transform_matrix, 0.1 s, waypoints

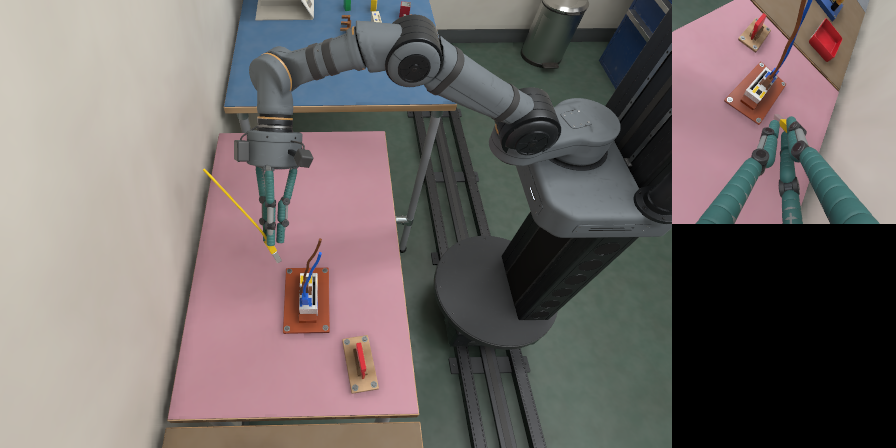R 705 229 110, 6 67 -74, 11 73 68, 14. Base. Camera 594 672 811, -1 -56 -83, -100 2 0
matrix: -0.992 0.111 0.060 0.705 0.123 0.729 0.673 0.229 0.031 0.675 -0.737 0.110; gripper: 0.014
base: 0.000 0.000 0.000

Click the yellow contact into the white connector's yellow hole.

matrix: -0.957 -0.290 0.008 0.682 -0.219 0.742 0.633 0.234 -0.189 0.604 -0.774 0.111; gripper: 0.000
base: 0.000 -0.001 0.000
